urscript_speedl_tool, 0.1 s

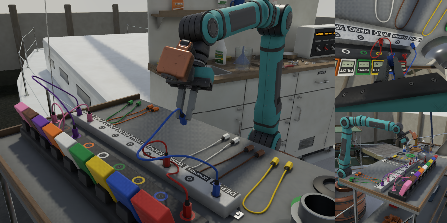R 40 262 635, -18 86 -48, 94 -1 -35, 14. Camera 436, 0 37 93, 100 0 0

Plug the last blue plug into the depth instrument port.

speedl(in_tool([-0.116, 0.013, 0.121, 0.15, -0.63, 0.28]), a=5)
rq_move(255)
